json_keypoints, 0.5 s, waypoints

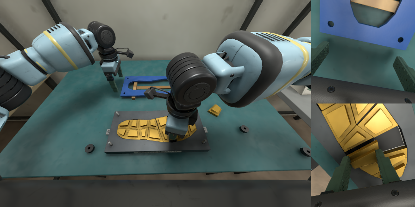R 358 -61 64, 0 -1 -100, 96 -27 0, 42. L 624 190 47, -1 0 -100, -100 -2 1, 110. Base. Head 0 52. Camera 210 0 390, 62 0 -78, 0 -100 0
{"right": {"points": [358.9, -59.6, 183.7, 328.5, -52.6, 63.8, 388.4, -69.5, 63.7]}, "left": {"points": [624.5, 188.9, 166.9, 558.9, 188.0, 47.4, 688.4, 191.0, 46.4]}, "base": [0.0, 0.0, 0.000], "head": [0.000, 0.900]}

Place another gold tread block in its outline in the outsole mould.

{"right": {"points": [358.8, -59.5, 181.0, 334.1, -54.4, 61.0, 382.6, -68.2, 61.0]}, "left": {"points": [624.4, 189.1, 167.1, 558.8, 188.2, 47.5, 688.3, 191.1, 46.6]}, "base": [0.1, -0.1, 0.000]}
